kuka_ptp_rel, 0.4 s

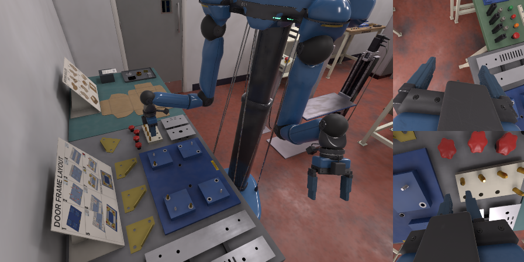R joints 34 -3 110 0 -107 -3, 356 -398 89, 0 1 -100, -50 -86 -1, 30. L joints 37 -3 141 1 -103 -2, 394 446 287, 48 34 -81, 57 -82 0, 94. Torso joints 804. Base. Camera 956 311 861, -63 -43 -64, -58 81 3

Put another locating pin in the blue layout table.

R: PTP_REL {A1 18.85, A2 0.44, A3 -0.56, A4 0.17, A5 -0.31, A6 -18.81}
L: PTP_REL {A1 0.02, A2 0.03, A3 -0.06, A4 0.01, A5 0.01, A6 -0.01}
